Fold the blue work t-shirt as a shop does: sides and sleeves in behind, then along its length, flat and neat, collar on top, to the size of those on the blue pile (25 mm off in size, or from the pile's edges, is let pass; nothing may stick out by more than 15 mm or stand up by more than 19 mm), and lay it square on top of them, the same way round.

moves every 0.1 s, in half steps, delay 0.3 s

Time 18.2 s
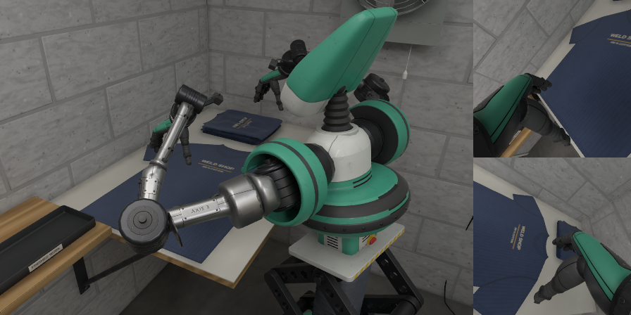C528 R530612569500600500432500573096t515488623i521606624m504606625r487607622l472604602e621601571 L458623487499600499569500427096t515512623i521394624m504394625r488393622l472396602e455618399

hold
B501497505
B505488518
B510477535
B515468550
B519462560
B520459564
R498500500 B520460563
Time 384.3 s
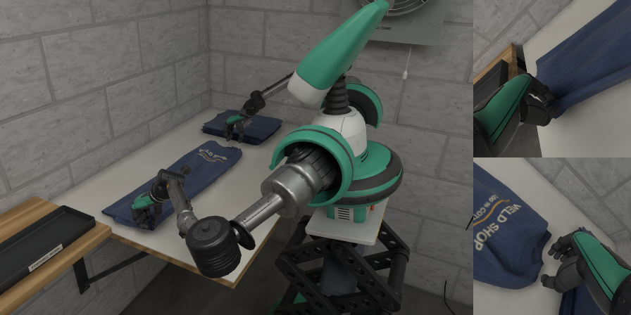C528 R498675627500600500412500547038t515520624i521574626m504573626r488574622l473578609e592582607 L436682486501600503588500453000t517459624i521444626m505447626r487453622l472451609e490626394

R494520496t501513497i500493498m500496499
R496520496t500501500i500498500m500499500l500498500
R498522498t500507499i500495499m500497500l500499500
R498520498t500495502i500503501m500501501
R498518498m500501500
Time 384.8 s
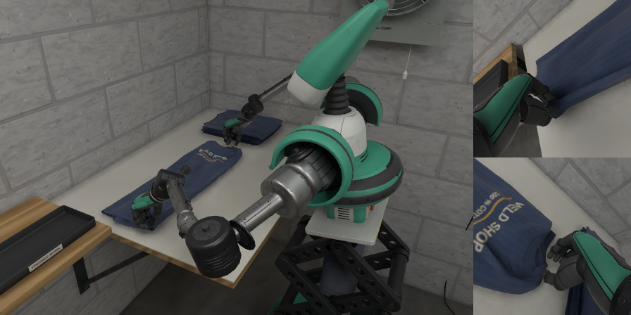C528 R496679627500600500412500547021t515530623i521565625m504567625r488568622l473570610e588584607 L436682486501600503588500453000t517459624i521444626m505447626r487453622l472451609e490626394

R500512498t500495501
R500506500
hold
hold
R502500500
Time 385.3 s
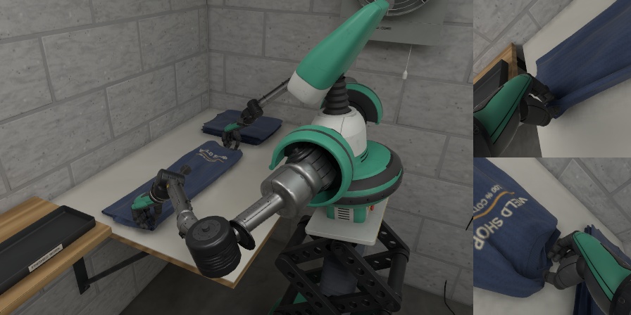C528 R496684626500600500412500547025t515527624i521567625m504567625r488568622l473570610e586586607 L436682486501600503588500453000t517459624i521444626m505447626r487453622l472451609e490626394

Rt500502500i500497500m500498500r500497500l500497500
Rt500505500i500495500m500495500r500494500l500495500
R500502500i500494500l500495500
R500504498t500504500i500494500m500495500r500494500l500494500
R500504498t500504500i500494500m500495500r500494500l500494500
Rt500504500i500494500m500495500r500494500l500494500
Rt500504500i500494500m500495500r500494500l500494500
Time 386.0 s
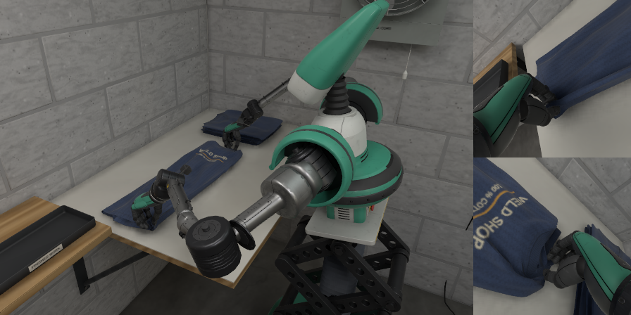C528 R496684626500600500412500547017t515531624i521562626m504563625r488563622l473565610e586586607 L436682486501600503588500453000t517459624i521444626m505447626r487453622l472451609e490626394

Rt500505500i500493500m500495500r500494500l500494500
Rt500505500i500493499m500495500r500494500l500494500
Rt500506500i500492498m500495500r500494499l500494500
Rt500506500m500494500r500494499l500494499
Rt500507500m500494500
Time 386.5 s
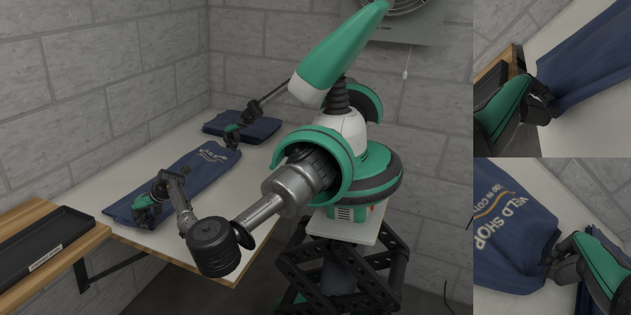C528 R496684626500600500412500547005t515535625i521554626m504556625r488554622l472556610e586587607 L436682486501600503588500453000t517459624i521444626m505447626r487453622l472451609e490626394

Rt500508499m500495499r500498500
Rt500508499m500496500
Rt501507498i500499500m500498500
Rt502514495i499494498m501497498
Rt503522491i499489496m501495497
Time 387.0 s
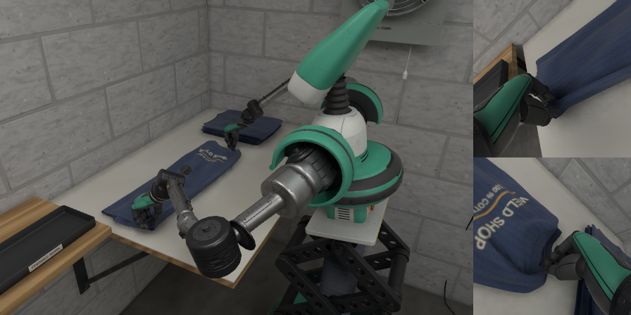C528 R496684626500600500412500547000t515540626i521549625m504548625r487547621l472549609e586587607 L436682486501600503588500453000t517459624i521444626m505447626r487453622l472451609e490626394

Rt503523491i499488495m501494497
Rt503521491
hold
Rt503520492
R500498502
R502494502
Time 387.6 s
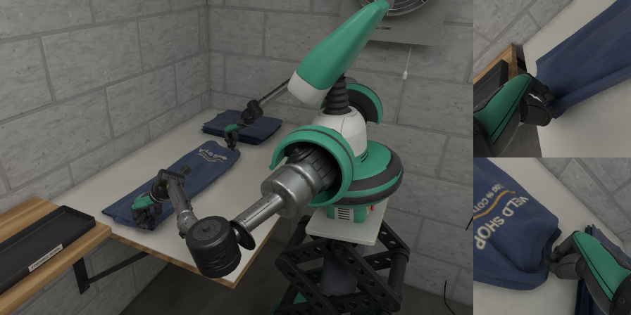C528 R496684626500600500412500547000t515545624i523550626m504547626r487547621l472549609e586587607 L436682486501600503588500453000t517459624i521444626m505447626r487453622l472451609e490626394

R502488504
R504482506i497487495
R506480508
R507482510
R507482512
R509484513
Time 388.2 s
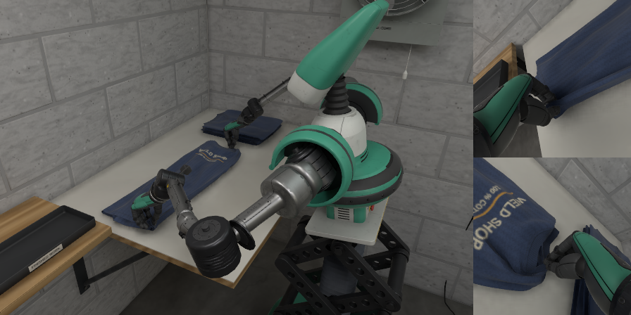C528 R496682627500600500412500547000t515545624i523550626m504547626r487547621l472549609e587585607 L436682486501600503588500453000t517459624i521444626m505447626r487453622l472451609e490626394

R509486515e506492498
R511488515t500498500i497502500m500503499r500504500l501504500
R511488515
R511490515
R509492513t501502499
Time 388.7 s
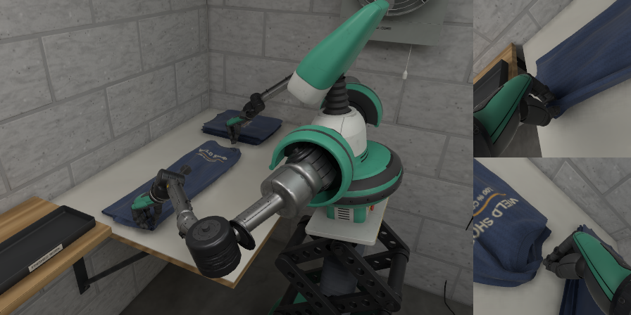C528 R498678630500600500412500547000t515545624i524548625m504547626r487547621l472549609e590583607 L436682486501600503588500453000t517459624i521444626m505447626r487453622l472451609e490626394

R507496510t502505499i500500499
R502498506m500499500
hold
Rt502504499i500501500
Rt502503499i501502500
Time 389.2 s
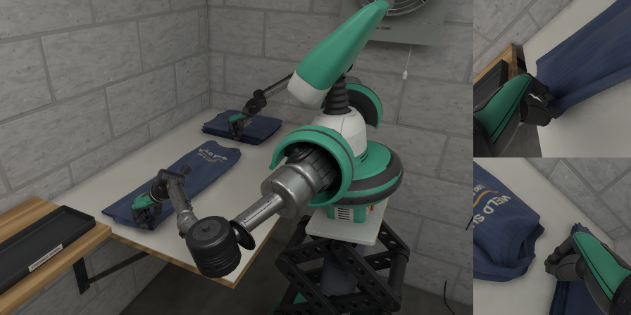C528 R501676634500600500412500547000t513541625i521549625m504550625r487551621l473553609e593583607 L436682486501600503588500453000t517459624i521444626m505447626r487453622l472451609e490626394

Rm500500499
Rt501502499m500500499
Rm500501500
R502500498t501503498m500500501
Rt501504498m500499500
Rt501504499m500499500
Rt501505499i500501500
hold
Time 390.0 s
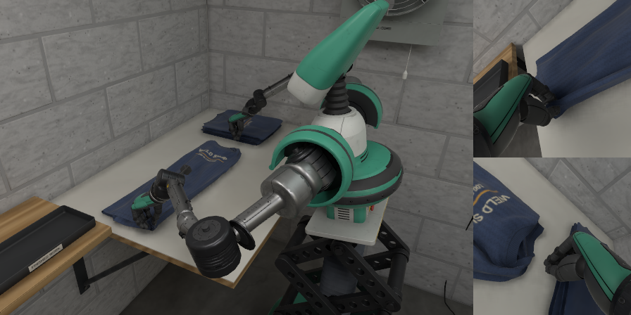C528 R501676634500600500412500547000t513540625i522549625m504551625r487551621l473553609e593583607 L436682486501600503588500453000t517459624i521444626m505447626r487453622l472451609e490626394

Rt501504499i500502500
Rt502503499
hold
hold
Rt501504499
hold
hold
Rt501503499
Ri501503501
hold
Rt501504499i501502500
hold
Ri500501500
Rt501503499i500502500
hold
hold
hold
Rt501504499
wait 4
Rt501503499
hold
hold
R498496498500498500500t501503499i501504501r500501500l499501501
R494494494500496500500t501494501i501513503m500509501r499509501l498509502
R489492489500494500500t501479501i501526502m500523502r499521502l498517502
R487492485500492500500t501470500i502534502m500525501r500524501l500526500
R485492483500492500500i499523499m500523499r501523499
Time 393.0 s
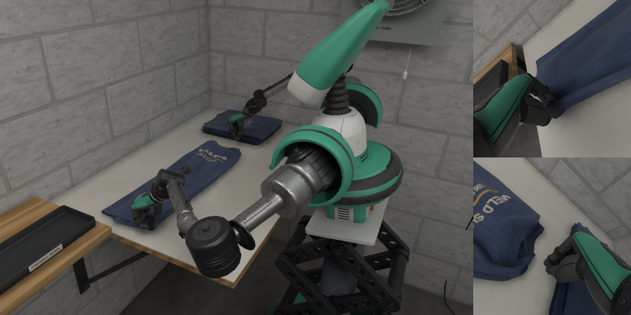C528 R501676634500600500411500546000t513540624i522548625m504550625r487551621l473553609e593583607 L436682486501600503588500453000t517459624i521444626m505447626r487453622l472451609e490626394

R485494483500490500500i499513498
R485498483498490500500t501496499l501507499
R485502483498490500500
R485506483500490500500i499500499
R487514483500492500500
